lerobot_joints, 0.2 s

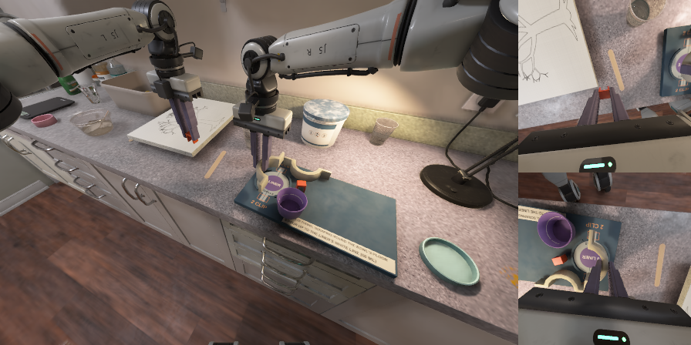R joints 117 2 -120 68 -53 76 82, 518 -6 80, 0 0 -100, 47 88 0, 16. L joints 107 20 -103 49 -74 96 1, 606 207 125, 0 0 -100, -46 -89 0, 24. Torso joints 352. Base. Head 0 45. Camera 151 0 414, 71 0 -71, 0 -100 0
{"right_j1.pos": 116.9, "right_j2.pos": 2.1, "right_j3.pos": -120.4, "right_j4.pos": 67.9, "right_j5.pos": -53.1, "right_j6.pos": 76.2, "right_j7.pos": 81.8, "right_grip.pos": 13, "left_j1.pos": 107.0, "left_j2.pos": 20.3, "left_j3.pos": -102.6, "left_j4.pos": 49.5, "left_j5.pos": -73.7, "left_j6.pos": 95.8, "left_j7.pos": 0.8, "left_grip.pos": 19, "t1.pos": 352.0, "forward.pos": 0.0, "left.pos": 0.0, "turn_left.pos": 0.0, "pan.pos": -0.1, "tilt.pos": 45.0}

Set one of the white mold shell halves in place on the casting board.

{"right_j1.pos": 115.8, "right_j2.pos": 2.1, "right_j3.pos": -120.9, "right_j4.pos": 68.1, "right_j5.pos": -53.8, "right_j6.pos": 75.0, "right_j7.pos": 82.0, "right_grip.pos": 0, "left_j1.pos": 107.1, "left_j2.pos": 20.3, "left_j3.pos": -102.6, "left_j4.pos": 49.5, "left_j5.pos": -73.7, "left_j6.pos": 95.8, "left_j7.pos": 0.8, "left_grip.pos": 0, "t1.pos": 352.0, "forward.pos": -0.1, "left.pos": 0.0, "turn_left.pos": 0.0, "pan.pos": -0.1, "tilt.pos": 45.0}
